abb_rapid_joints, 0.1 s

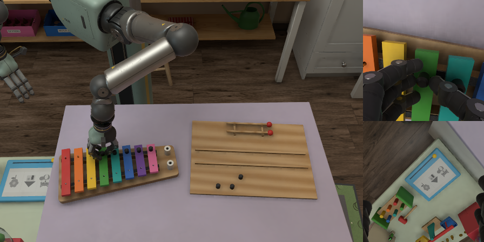R joints 131 3 -110 92 -71 41 88, 483 40 204, 0 0 -100, 0 100 0, 126, tips 0 -75 145, 23 74 147, 0 74 147, -23 74 147. L joints -12 115 5 120 -61 17 89, 434 426 77, 12 -10 -99, -75 64 -16, 15, tips 0 16 145, 23 -10 146, 0 -17 147, -23 -10 145. Torso joints 590. Base. Camera 845 1113 1210, -49 -38 -79, -63 78 1
T_ROB_R: MoveAbsJ [131.2,2.8,-110.0,91.7,-71.0,40.6,88.5], vmax, fine, tool0;
T_ROB_R: g_MoveTo 126.1;
T_ROB_R: Set_thumb [0.0,-75.3,145.1];
T_ROB_R: Set_index [23.0,73.6,146.7];
T_ROB_R: Set_middle [0.0,73.6,146.7];
T_ROB_R: Set_ring [-23.0,73.6,146.7];
T_ROB_L: MoveAbsJ [-12.4,114.9,5.0,120.0,-60.6,16.7,88.8], vmax, fine, tool0;
T_ROB_L: g_MoveTo 14.7;
T_ROB_L: Set_thumb [0.0,15.8,145.3];
T_ROB_L: Set_index [23.0,-9.9,145.7];
T_ROB_L: Set_middle [0.0,-16.6,147.4];
T_ROB_L: Set_ring [-23.0,-9.8,145.5];
Set_torso [590.3];
Set_base [0.0,0.0,0.0];

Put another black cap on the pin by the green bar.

T_ROB_L: g_MoveTo 18.7;
T_ROB_L: Set_thumb [0.0,19.8,145.3];
T_ROB_L: Set_index [23.0,-13.8,145.7];
T_ROB_L: Set_middle [0.0,-19.5,147.3];
T_ROB_L: Set_ring [-23.0,-13.3,145.5];
Set_base [0.1,0.0,0.0];
